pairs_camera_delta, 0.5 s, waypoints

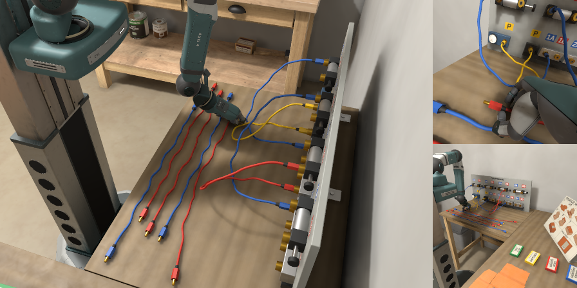R 49 -83 1314, 12 33 94, 90 37 -25, 12, tips 17 27 106, 17 67 108, 6 43 74. Base. Camera 874, 0 -71 -71

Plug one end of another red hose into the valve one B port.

position x=+0 y=+6 z=+5 rotation rx=+0.1 ry=+0.0 rz=+0.1 grip=-6 thumb thumb_x=+0 thumb_y=+4 thumb_z=+0 index index_x=+0 index_y=-5 index_z=+0 middle middle_x=+0 middle_y=+0 middle_z=+0 | base forward=+0 left=+0 turn_left=+0.0
